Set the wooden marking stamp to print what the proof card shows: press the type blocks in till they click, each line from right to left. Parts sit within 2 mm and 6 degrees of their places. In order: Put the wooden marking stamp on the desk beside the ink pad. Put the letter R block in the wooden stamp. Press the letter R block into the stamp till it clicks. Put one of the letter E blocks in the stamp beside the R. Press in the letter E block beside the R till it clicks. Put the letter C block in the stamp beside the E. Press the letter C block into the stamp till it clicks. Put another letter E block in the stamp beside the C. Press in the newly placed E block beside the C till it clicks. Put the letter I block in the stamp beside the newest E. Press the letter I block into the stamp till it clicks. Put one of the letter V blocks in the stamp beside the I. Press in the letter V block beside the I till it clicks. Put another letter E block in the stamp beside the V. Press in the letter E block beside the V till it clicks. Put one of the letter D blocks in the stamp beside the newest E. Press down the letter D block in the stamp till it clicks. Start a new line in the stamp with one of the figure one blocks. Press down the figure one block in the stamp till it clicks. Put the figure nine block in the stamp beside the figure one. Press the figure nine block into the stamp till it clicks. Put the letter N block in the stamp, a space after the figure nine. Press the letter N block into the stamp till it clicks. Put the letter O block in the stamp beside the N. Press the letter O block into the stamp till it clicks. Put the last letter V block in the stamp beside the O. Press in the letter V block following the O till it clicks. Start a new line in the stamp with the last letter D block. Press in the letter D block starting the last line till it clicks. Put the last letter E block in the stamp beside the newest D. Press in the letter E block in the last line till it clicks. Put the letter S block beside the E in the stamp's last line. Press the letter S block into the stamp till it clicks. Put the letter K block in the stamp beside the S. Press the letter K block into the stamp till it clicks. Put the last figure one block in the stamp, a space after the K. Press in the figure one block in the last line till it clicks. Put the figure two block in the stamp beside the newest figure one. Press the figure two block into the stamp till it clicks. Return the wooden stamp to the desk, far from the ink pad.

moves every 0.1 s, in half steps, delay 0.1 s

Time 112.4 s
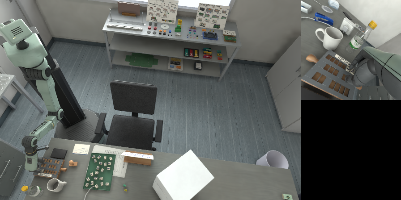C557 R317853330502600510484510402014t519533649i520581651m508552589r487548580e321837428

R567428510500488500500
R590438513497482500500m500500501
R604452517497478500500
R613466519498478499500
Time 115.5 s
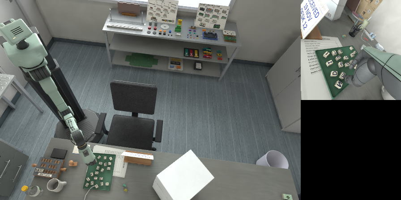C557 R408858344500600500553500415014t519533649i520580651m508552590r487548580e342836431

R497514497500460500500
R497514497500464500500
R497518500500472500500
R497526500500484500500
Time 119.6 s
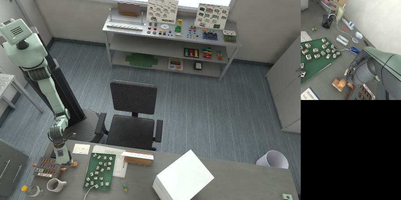C557 R366836334500600500516500401007t519537648i521573650m509554576r487551567e334835424

R383510470499524502500
R384520471500522500500
R386532473502522501500
R395544475500522503500
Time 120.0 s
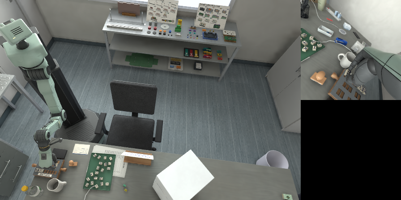C557 R344838329501600500501500400007t519537648i521573650m509554576r487551567e328835424

R406554476499520502500
R430558482499514502500
R452556490499510502500
R474544494
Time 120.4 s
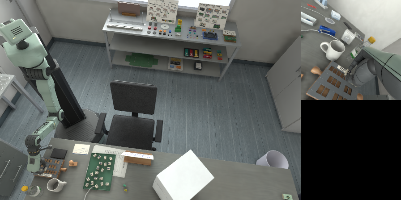C557 R323850323501600501487501401007t519537648i521573650m509554576r487551567e322837428

R490530497
hold
hold
R500500500
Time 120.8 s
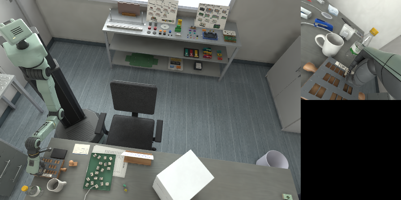C557 R320856323500600500485500401007t519537648i521573650m509554576r487551567e322837430

hold
hold
hold
R499508502
R499514502500498500500
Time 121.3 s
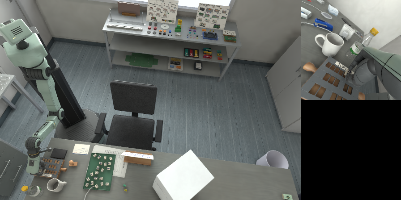C557 R320856323500600500485500401007t519537648i521573650m509554576r487551567e322837430

R499518502
R500518500
R500514500
R500508500
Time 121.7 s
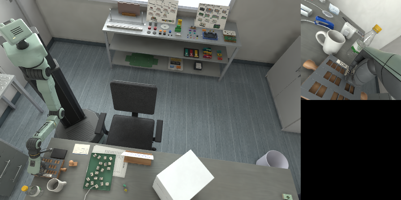C557 R320860323500600500486500401007t519537648i521573650m509554576r487551567e322838432

hold
hold
hold
R502500501t502507498i501494498
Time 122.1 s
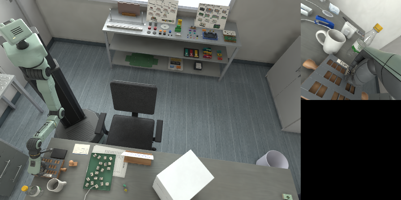C557 R320860323500600500486500401007t519537648i521573650m509554576r487551567e322838432

Rt500499500i500499500
R500500500i500501500
hold
R500498500t500499500i500501500
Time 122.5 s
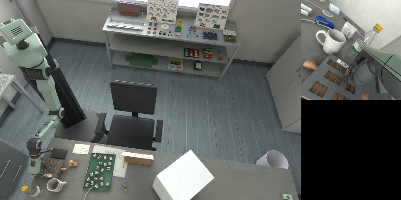C557 R320860323500600500486500401010t519535649i521574650m509554576r487551567e322838432

R500496500i500501500
R500488500t500496500i499503500
R500482500t500497500
R500480503504500501500t500499500i499504500m500499503r500499504
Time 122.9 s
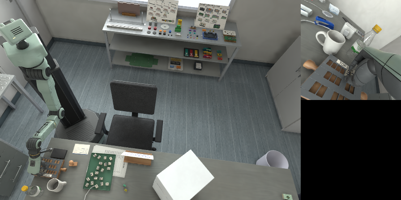C557 R320858323500600500486500401015t519532649i521577650m509554576r487551567e322838431

R501482508508500499500m500497505r500499506
R502490517511500499500m499499509r500499506
R504498524514500498500t500501500m499500508r500499507
R505504522511500499500m500500505r500499506
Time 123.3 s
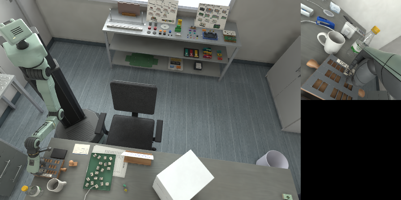C557 R321856327501600508486508401014t519532649i520580650m508552584r487550575e322837429

R503508515m500499504r500499505
R500514510503500500500m500500503
R499516504503500500500
R499520504506500499500m500501502
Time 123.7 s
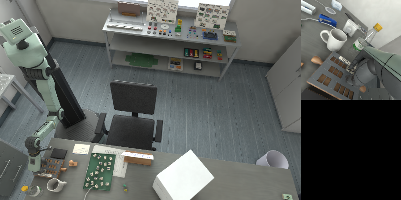C557 R321857329501600510486510401014t519533649i520580650m508551588r487549579e322837430

R501522506
R501524506i500499500
hold
R499522507507500501500
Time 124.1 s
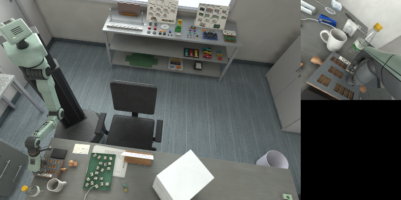C557 R321857328501600509486509401014t519533649i520579650m508552590r487549579e322837430

hold
hold
R501512506504500501500
R501500506503500500500
R500488503
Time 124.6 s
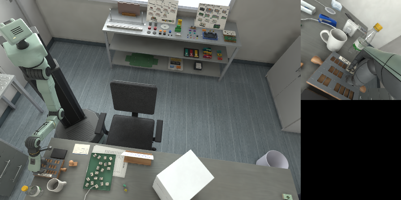C557 R321857329501600509486509401014t519533649i520580650m508552590r487549579e322837430

R507474501502498501500
R532458505499494502500
R561450510500490500500
R588456514498486499500
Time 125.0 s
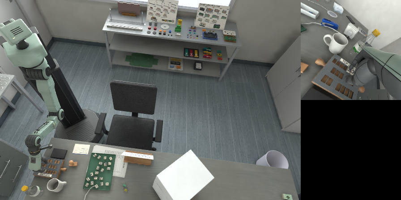C557 R326851330500600509489509401014t519533649i520579650m508552590r487549579e323837428

R607470517497484500500
R616482519497482500500
R619488521498480499500
R617492520498480499500
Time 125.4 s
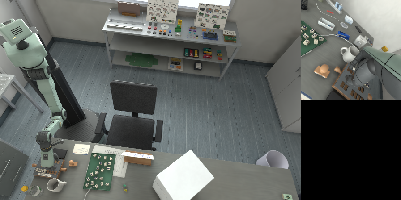C557 R352844334499600507503507400014t519533649i520579650m508552590r487549579e331836427

R617496520498480499500
R617500520498480499500
R617502520497480497500
R617504520498480496500
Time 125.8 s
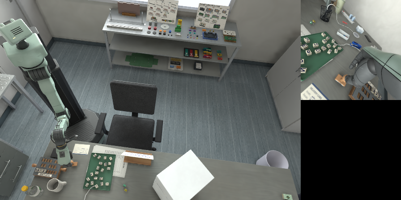C557 R378844339497600505518505402014t519533649i520579650m508552590r487549579e338835427

R617506520498480496500
R617510520497480497500
R617514520497480497500
R616516519497480497500
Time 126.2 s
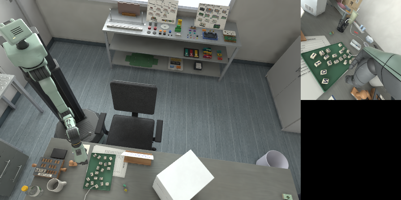C557 R404846343498600503533504406014t519533649i520579650m508552590r487549579e347833426

R616518519498482496500
R611524518498482496500
R606528515497482497500
R587532513497486497500
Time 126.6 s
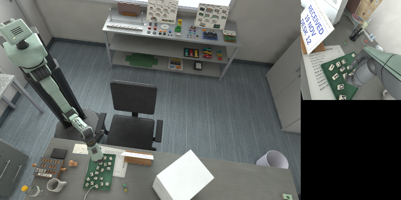C557 R429851347498600501546502411014t519533649i520579650m508552590r487549579e356830425

R565532511498490496500
R539528506498492496500
R517522501
R506512499
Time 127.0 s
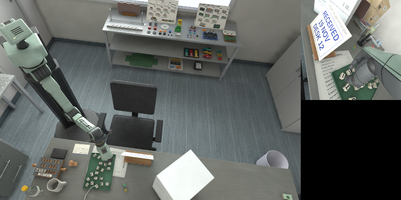C557 R439857349499600500551500414014t519533649i520579650m508552590r487549579e359829426

hold
hold
R498500499
hold
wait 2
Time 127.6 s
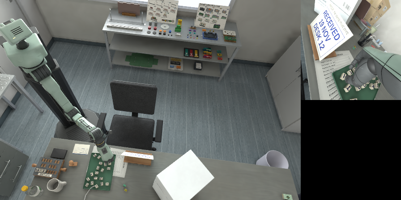C557 R439857349500600500551500414014t519533649i520579650m508552590r487549579e359829426

R499510502
R497522503
R497536503
R497544503501498498500
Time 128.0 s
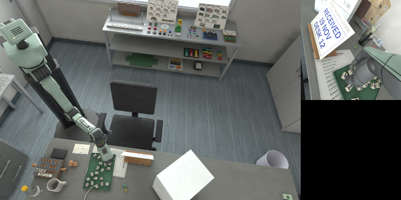C557 R439860349500600500551500414014t519533649i520579650m508552590r487549579e358830427

R497538503
R499524502500500500500
R500510500
hold
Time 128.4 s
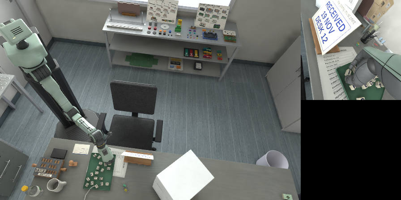C557 R438868350500600500551500414014t519533649i520579650m508552590r487549579e356831428

hold
Rt500502500i500498500
Rt501505500i501494500
Rt500505500
Rt500504500i501494500
Rt500501499i500497499
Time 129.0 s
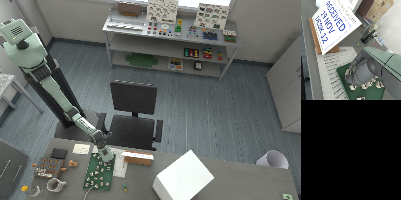C557 R438867350500600500551500414008t519536649i521575651m508552590r487549579e356831428

Rt501506498i501493498m500500498r500500498
Rt501511497i501489496m500499496r500500496
Rt502513496i502488496
Rt501513497m500500496r500500497
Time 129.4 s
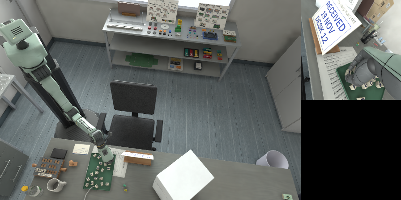C557 R438868350500600500551500414007t519537648i521573650m508552587r487549577e356831428

Rm500500496r500500497
R500498500m500500496r500500497
R500486500m500500496r500500497
R497472497m500500496r500501497
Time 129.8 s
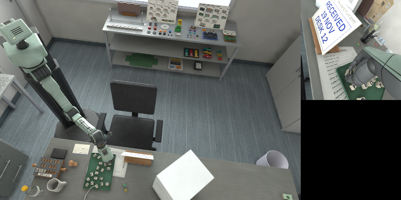C557 R438867350500600500551500414006t519537648i521573650m508552583r487549573e356831428

R478452492500504500500
R453436488500508500500m500500497r500501497
R424438483500514500500
R402448478502518501500t502512497m500501498r500501498
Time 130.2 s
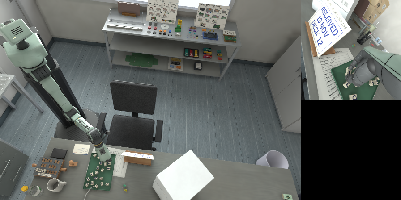C557 R432856348500600500548500412006t519537648i521573650m508552578r487550569e354831427

R390462474502520501500
R386472473502520501500
R384480471502520501500m500501499r500501499
R383484473500520503500
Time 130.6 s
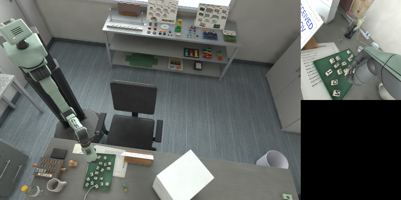C557 R408848342501600500534500406007t520537648i521573650m508553577r487551568e346834427

R382490472500520503500
R382494472500522503500
R382496472500522503500
R382500472500522503500
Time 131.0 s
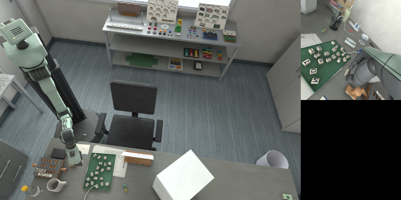C557 R382845336501600500519500402007t520537648i521573650m508554576r487552567e337836428

R382502472500520503500
R383506473499520502500
R383512473500522500500
R383514473502522501500
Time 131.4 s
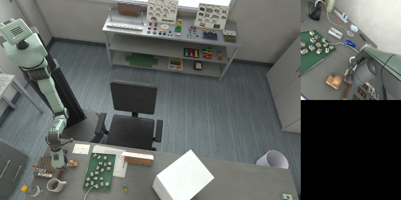C557 R357846330501600500504500400007t520537648i521573650m508554576r487552567e330837429

R388518474500520503500
R395524475499518502500
R412528478499516502500
R433530485499514502500
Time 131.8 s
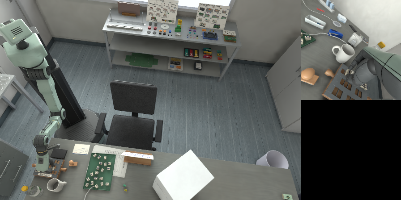C557 R333851324501600501490501401007t520537648i521573650m508554576r487552567e325837428

R461528492
R483522496
R496512499499502502500
hold
